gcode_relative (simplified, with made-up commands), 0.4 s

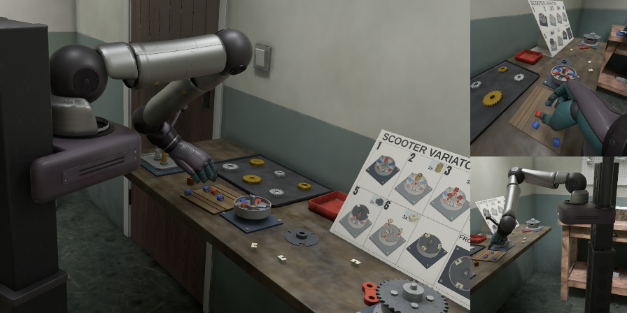R 529 23 70, 58 -5 -82, -9 -100 0, 8, tips 16 30 124, 15 63 126, 6 44 74, -10 41 66, -22 39 59. Base. Camera -610 -820 624, 79 52 -33, 57 -82 7

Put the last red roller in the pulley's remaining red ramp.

G91 G1 X-0.9 Y1.5 Z-5.9 A-0.2 B-0.5 C-0.4 S8.4
